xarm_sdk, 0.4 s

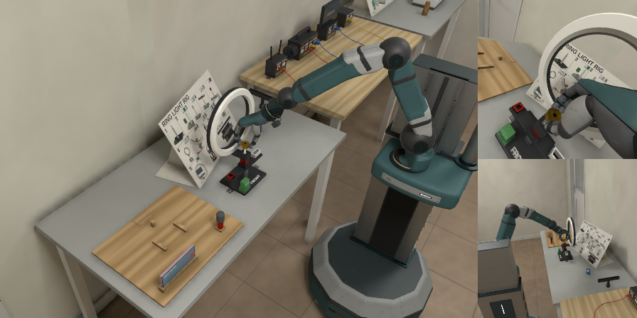R 373 -506 169, 19 -1 -98, 30 -95 7, 26, tips 15 25 124, 20 66 125, 3 65 126. Base. Camera 1395 181 1148, -62 -43 -65, -59 80 3
arm.set_servo_cartesian([373.3, -506.0, 168.5, 176.1, -10.0, 18.2])
arm.set_gripper_position(226)
arm.move_thumb(15.3, 25.1, 124.0)
arm.move_index(20.5, 66.0, 125.0)
arm.move_middle(3.5, 65.3, 125.7)
base.move(0.0, 0.0, 0.0)

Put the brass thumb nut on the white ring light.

arm.set_servo_cartesian([373.2, -505.8, 160.8, 176.0, -10.0, 18.2])
arm.set_gripper_position(94)
arm.move_thumb(16.2, 39.3, 120.6)
arm.move_index(20.2, 57.9, 123.1)
arm.move_middle(4.0, 59.3, 123.5)
base.move(-0.1, 0.0, 0.0)
